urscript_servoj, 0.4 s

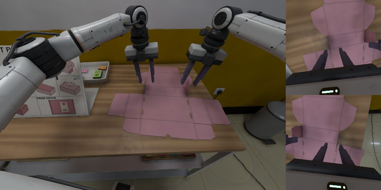R joints 97 18 -90 55 101 -91 31, 597 -120 836, -1 15 -99, 11 -98 -15, 50. L joints 91 18 -79 64 -88 94 -128, 576 84 835, 2 -16 -99, 11 -98 16, 50. Torso joints 200. Base. Head 12 46. Camera 149 16 1170, 68 14 -72, 20 -98 0
servoj([1.6914, 0.3224, -1.5692, 0.9573, 1.7685, -1.5878, 0.5372]) # right
rq_move(154) # right
servoj([1.5965, 0.3228, -1.3807, 1.1207, -1.5375, 1.6346, -2.2277]) # left
rq_move(155) # left
set_torso([0.200])
set_base([0.000, 0.000, 0.0000])
set_head([0.2008, 0.8001])

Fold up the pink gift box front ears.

servoj([1.7190, 0.6401, -1.5920, 1.4895, 1.7643, -1.5750, 0.7486]) # right
servoj([1.5691, 0.5691, -1.3708, 1.6210, -1.5102, 1.6679, -1.9723]) # left
